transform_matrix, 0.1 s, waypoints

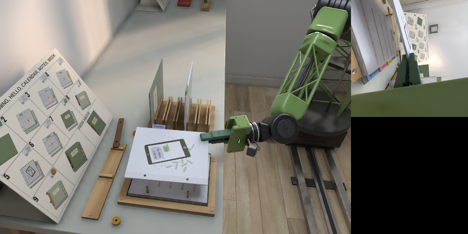R 1311 167 100, 87 -50 -1, 6 10 99, 3. Base. Camera 1727 563 659, -49 -59 -64, -77 64 1
matrix: 0.494 0.061 0.868 1.311 0.862 0.095 -0.497 0.167 -0.113 0.994 -0.005 0.100; gripper: 0.003
base: 0.000 0.000 0.000

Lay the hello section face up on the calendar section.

matrix: 0.532 0.051 0.845 1.311 0.846 0.024 -0.533 0.179 -0.048 0.998 -0.031 0.070; gripper: 0.000
base: 0.000 0.000 0.001
